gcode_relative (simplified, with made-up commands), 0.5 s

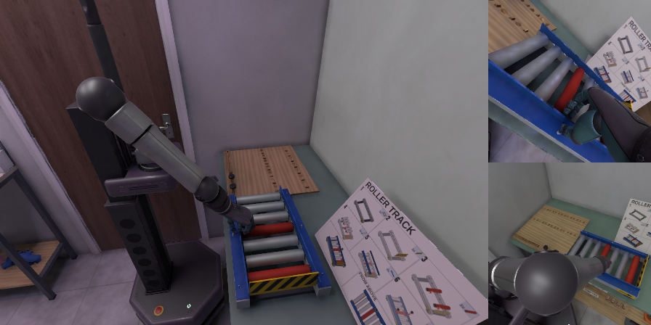R 365 -268 86, -8 -3 -100, 100 4 -8, 18, tips 15 30 125, 24 62 125, 6 64 125, -10 40 62, -22 39 56. Base. Camera 325 -833 745, 9 83 -55, 99 -13 -3

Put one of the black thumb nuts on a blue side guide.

G91 G1 X5.8 Y21.0 Z47.7 A0.0 B-0.2 C-1.5 S44.9
M100 (thumb) 0.0 -12.6 0.0
M100 (index) -0.3 11.4 0.1
M100 (middle) 0.0 12.6 0.1
M100 (ring) 0.4 -0.2 3.4
M100 (little) 0.3 -0.3 3.0
